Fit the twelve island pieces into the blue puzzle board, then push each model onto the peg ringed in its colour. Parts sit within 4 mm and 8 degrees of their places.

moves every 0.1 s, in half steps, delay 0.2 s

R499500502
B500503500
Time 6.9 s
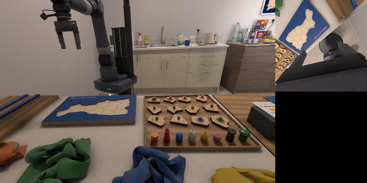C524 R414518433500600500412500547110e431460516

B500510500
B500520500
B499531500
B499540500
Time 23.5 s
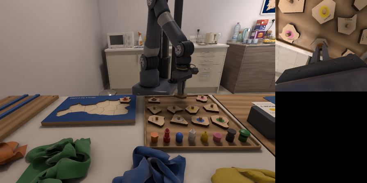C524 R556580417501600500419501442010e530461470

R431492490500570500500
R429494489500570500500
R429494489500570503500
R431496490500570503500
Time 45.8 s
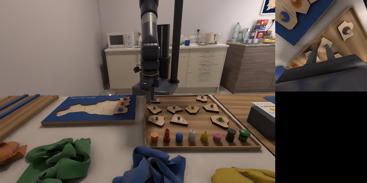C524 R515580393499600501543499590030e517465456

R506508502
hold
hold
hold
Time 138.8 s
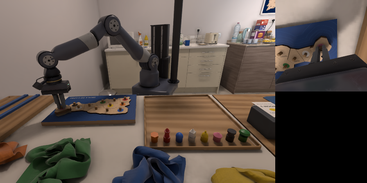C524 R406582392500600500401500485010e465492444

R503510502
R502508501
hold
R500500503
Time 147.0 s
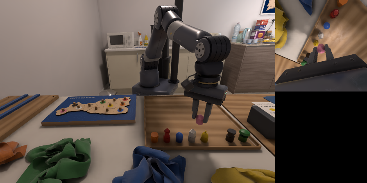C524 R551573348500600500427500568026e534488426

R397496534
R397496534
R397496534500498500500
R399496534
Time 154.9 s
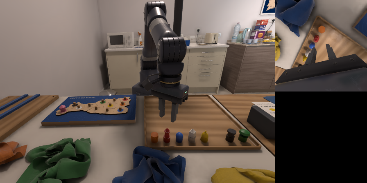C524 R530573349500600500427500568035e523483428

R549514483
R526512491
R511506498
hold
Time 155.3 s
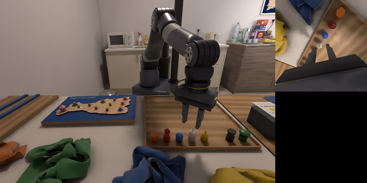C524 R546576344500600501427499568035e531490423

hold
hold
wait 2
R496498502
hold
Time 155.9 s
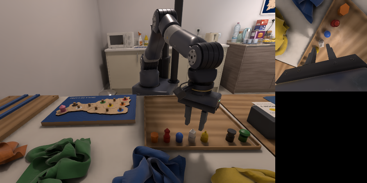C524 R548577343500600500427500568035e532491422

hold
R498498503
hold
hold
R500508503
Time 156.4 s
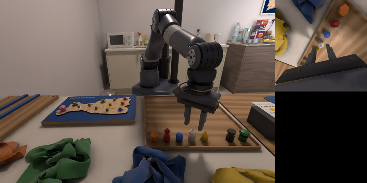C524 R547577343500600500427500568035e532491422

R502520504
R500534503
R499542502
R499538502
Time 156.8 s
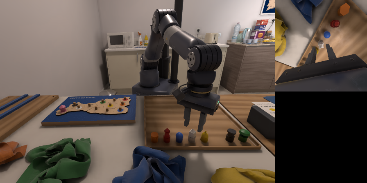C524 R547579344500600500427500568035e532492422

R499530502
R499520502
R499510502
R500502503
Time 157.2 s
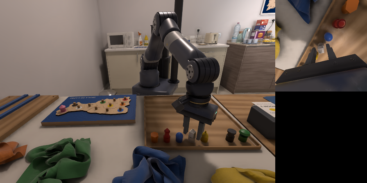C524 R547588343500600500427500568035e532494419

hold
hold
R499498502500500500465
hold
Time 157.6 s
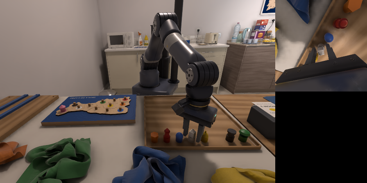C524 R547589344500600500427500568035e532495419

hold
hold
hold
hold
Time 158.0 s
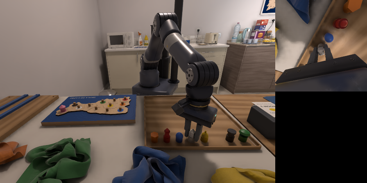C524 R547589343500600500427500568023e532495419

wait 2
R499482502
R495464504
R479444512
R456436523
R431444534
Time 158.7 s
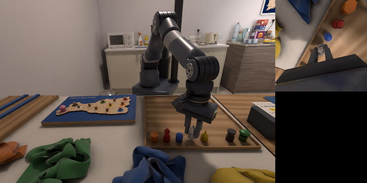C524 R547584344500600500427500568023e532494420

R411464545500500500500
R402480548
R402490548
R402496548
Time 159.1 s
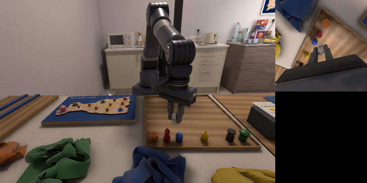C524 R530574351500600500427500568023e525484428

R400498547
R400498547500498500500
R402498548
R401498549
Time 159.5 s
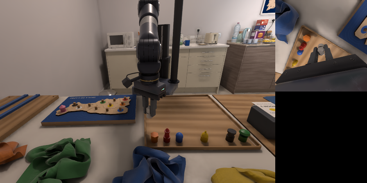C524 R508574361500600500427500568023e515477435

R400498547
R399498548
R402498548
R402498548
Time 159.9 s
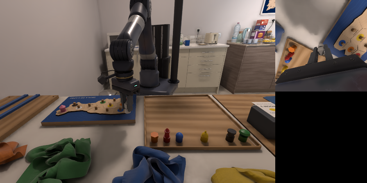C524 R486574370501600500426501567023e506474441

R400498547
R403498546499498502500
R403498546
R402500548
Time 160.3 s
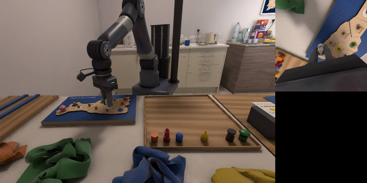C524 R464574380501600500426501567023e498473446

R402500548
R402502548
R404504544
R415508540
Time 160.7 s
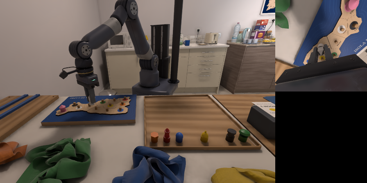C524 R442574390500600499426501567023e488474449

R431512534502498501500
R454514523
R476514513
hold
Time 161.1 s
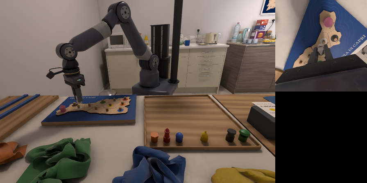C524 R425576398500600500425500566023e479478451

R499500502
hold
hold
R502500501
hold
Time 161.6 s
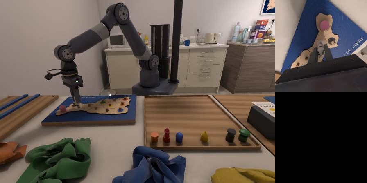C524 R423578399500600500425500566023e477479451

R502502501
R502506501
R502508501
R502510501
R502510501
R502510501
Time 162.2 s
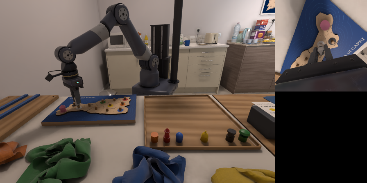C524 R423579399500600500425500566023e476480450

R500510503
R500510503
R499510502
R500508500
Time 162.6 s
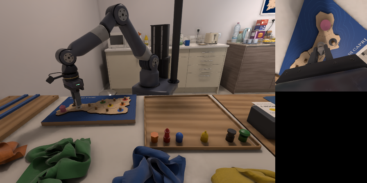C524 R423581399500600500425500566023e476481450

R502506501498500499510
R502502501498500499509
hold
hold
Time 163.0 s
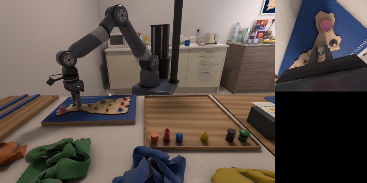C524 R423583398500600500425500566024e475481449

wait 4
R502498501
hold
hold
R502484501500500500503
R502466501
R502446501
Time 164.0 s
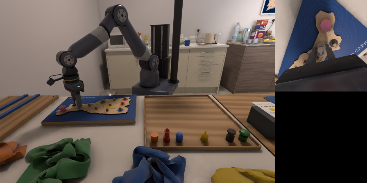C524 R423583398500600500425500566032e475481449

R508436499
R532450483
R559470469500502500500
R580486457
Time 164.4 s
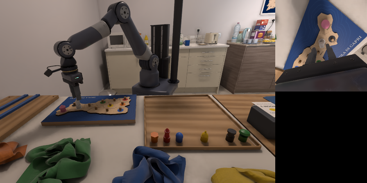C524 R425572398500600500425500566035e478478452

R592488450500504500500
R596494448500504500500
R597494447500504500500
R596496448500504500500
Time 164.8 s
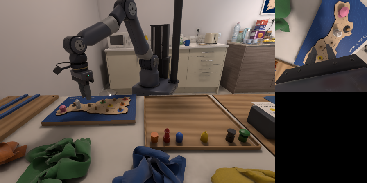C524 R443569388500600500427500568035e487474450

R595498450500504500500
R596498448498504499500
R597498447498504499500
R593498449500504500500
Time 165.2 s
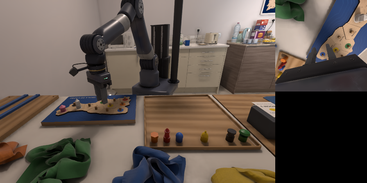C524 R464568376499600500429499570035e496473446

R594500447500504500500
R594502447498504499500
R594500447498504499500
R595502450
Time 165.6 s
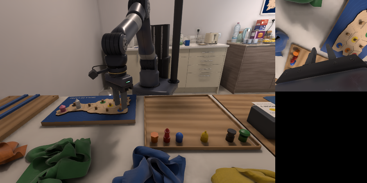C524 R486568365499600500431499572035e504475440

R595506450500504497500
R593510449
R591512449500504500500
R580516457
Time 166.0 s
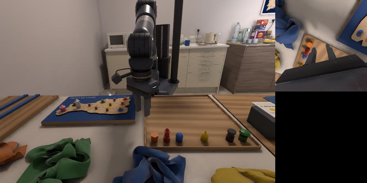C524 R507570353500600500433500574035e512479433

R567520465
R541520478
R520516490
R506508499
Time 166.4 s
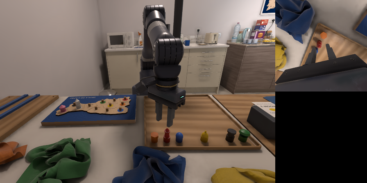C524 R524574344499600500434499575035e520487425

R502502501
hold
hold
hold
hold
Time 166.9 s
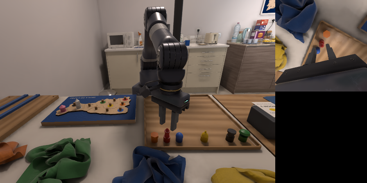C524 R526576343500600500434500575035e522489423

R497496505
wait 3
R499510504
R499522504
R499536504
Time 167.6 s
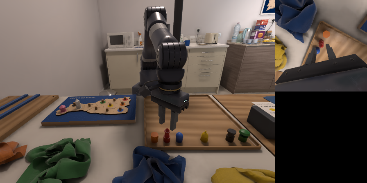C524 R525576344500600500434500575035e521488423

R498546503
R499544502
R499532502
R500522503
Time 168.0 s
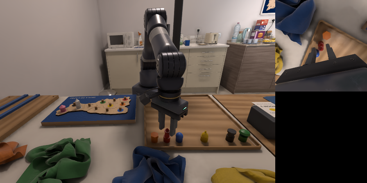C524 R525583344500600500434500575035e521491421

R499510504
R499502502
hold
hold
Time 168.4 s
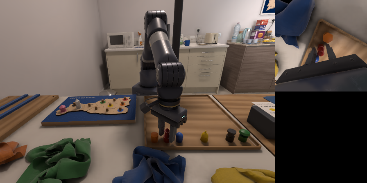C524 R525589344500600500434500575035e522492420

R500498503500502500465
hold
R499498502
hold
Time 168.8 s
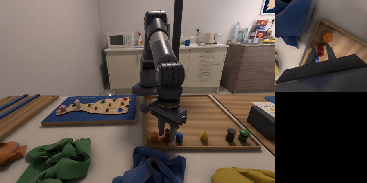C524 R525589344500600500434500576035e521493420

hold
hold
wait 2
R499484504
R496466509
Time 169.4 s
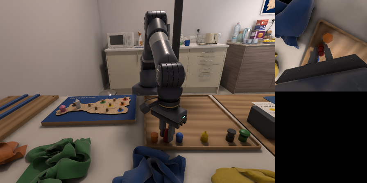C524 R525589344500600500435500576023e521493420

R485450528
R471442551
R459450571500498500500
R451464585
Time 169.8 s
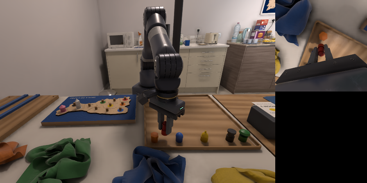C524 R523581348500600500435500576023e521488423

R448478590
R448484593
R448490593
R448494593500498500500
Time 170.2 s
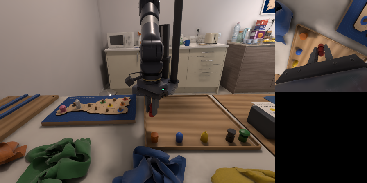C524 R512575366500600500434500575023e516475438

R446498592
R445498594
R445500594
R448502593
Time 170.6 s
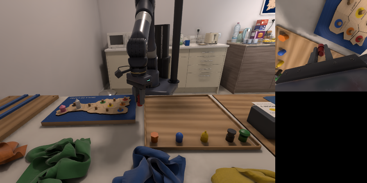C524 R500574386500600499433500574023e512467452

R449504592502498501500
R449504589
R455508576
R465510563500500500500
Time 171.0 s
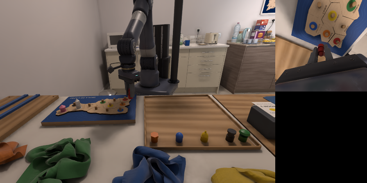C524 R488574406500600500433500574023e510462466

R475512541
R485512524
R493508510
hold
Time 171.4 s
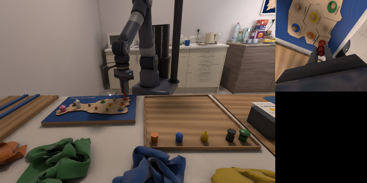C524 R481577417500600499433500574023e510461473

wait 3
R500500500
R501500498
hold
hold
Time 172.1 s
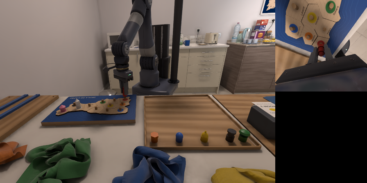C524 R481578418500600500433500574023e509461472

hold
R499502502
R500506500
R500510500
R500512500
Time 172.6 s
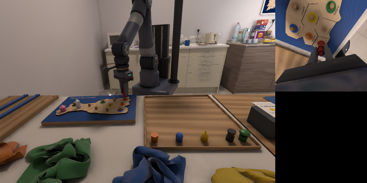C524 R481578418500600500433500574023e509461472

R499512502
R499510502
R500512500
R500510500
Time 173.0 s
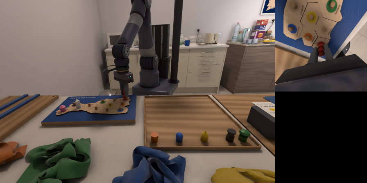C524 R481581418500600500433500574023e508461470

R502510501
R500508503
R499506502500500500510
R499502502500500500509
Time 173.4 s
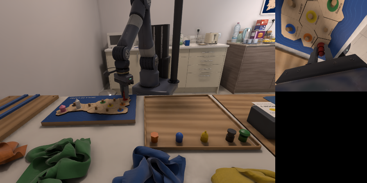C524 R481583417500600500433500574023e507462468

hold
R500500500
hold
hold
hold
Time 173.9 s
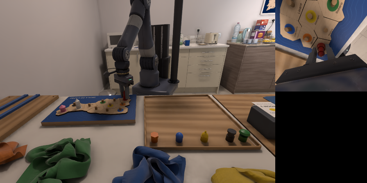C524 R481584417500600500433500574032e507462468

R499484502500500500511
R499466502
R502448501
R505436496
R527448483
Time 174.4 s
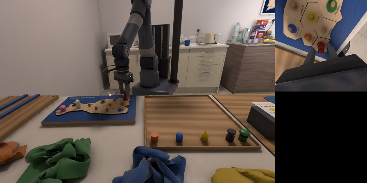C524 R481579418500600500433500574043e508461470

R551468463
R571484450
R584490442
R588496440
